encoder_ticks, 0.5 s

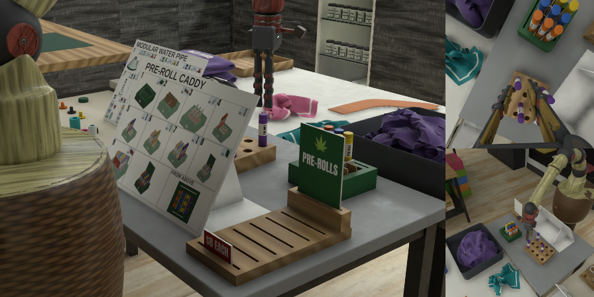R joints -26 41 18 68 0 53 -109, 675 320 171, 0 -1 -100, -69 -72 1, 34. Torso joints 330. Base. Camera -61 -1024 598, 39 85 -35, 91 -42 0
1748,2511,2257,2823,2044,2648,803,34,330,0,0,2048

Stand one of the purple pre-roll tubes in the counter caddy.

1741,2527,2264,2817,2048,2626,818,34,330,0,0,2048
